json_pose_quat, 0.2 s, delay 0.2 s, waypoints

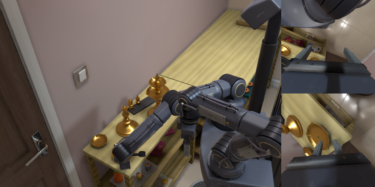R 537 135 825, 19 -46 -86, -34 80 -50, 36. L 221 200 1101, 0 0 -100, 0 100 0, 110. Base. Camera 156 971 1970, 24 -74 -62, -97 -24 -7
{"right": {"position": [0.537, 0.135, 0.825], "rotation": [0.049, -0.193, 0.946, -0.255], "gripper": 0.036}, "left": {"position": [0.221, 0.200, 1.101], "rotation": [0.001, 0.000, -1.000, 0.000], "gripper": 0.110}, "base": [0.000, 0.000, 0.000]}

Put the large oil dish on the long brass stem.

{"right": {"position": [0.542, 0.127, 0.807], "rotation": [0.051, -0.191, 0.947, -0.253], "gripper": 0.017}, "left": {"position": [0.220, 0.201, 1.101], "rotation": [0.000, 0.000, -1.000, 0.000]}}
